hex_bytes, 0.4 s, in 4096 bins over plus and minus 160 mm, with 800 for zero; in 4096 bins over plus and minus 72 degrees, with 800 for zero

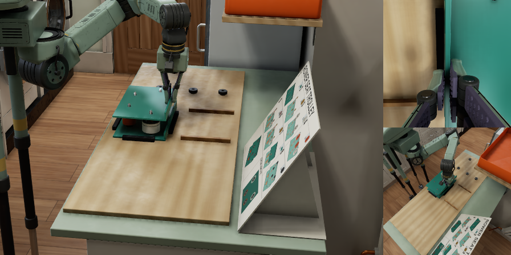R -43 696 1717, -3 99 10, -99 -4 10, 5. Base. Camera 796, 1 42 91, 100 -2 0

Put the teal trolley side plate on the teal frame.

8057FA837800800800FFF800800800
